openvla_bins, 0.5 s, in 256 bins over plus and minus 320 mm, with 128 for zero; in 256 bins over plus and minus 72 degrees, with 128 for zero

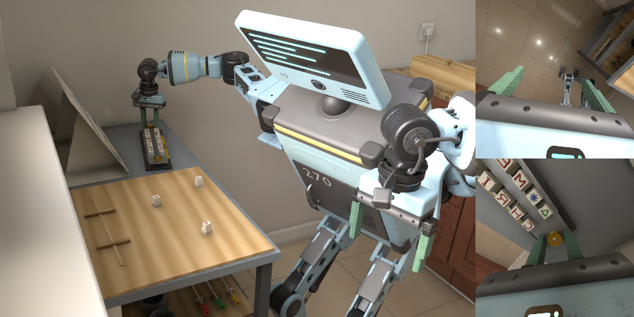R -324 -125 1752, -5 90 43, -99 -11 12, 34. L 248 147 794, -3 90 43, -68 -34 65, 110. Base. Camera 697, 3 -90 -43

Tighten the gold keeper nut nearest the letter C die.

128 128 128 128 125 126 0 128 128 128 128 128 128 255 128 128 128
